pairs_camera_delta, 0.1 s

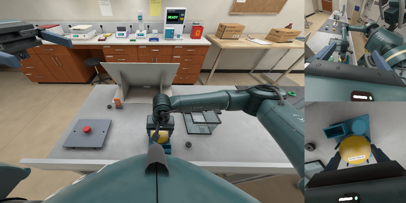R 35 158 498, 1 70 71, -100 -2 4, 89. L -235 -112 219, 96 29 -2, -23 67 -71, 110. Base. Camera 501, 0 -70 -71

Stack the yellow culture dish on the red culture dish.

R: position x=+1 y=+1 z=+1 rotation rx=+0.0 ry=+0.4 rz=-0.4 grip=+11 | L: position x=+0 y=+0 z=+0
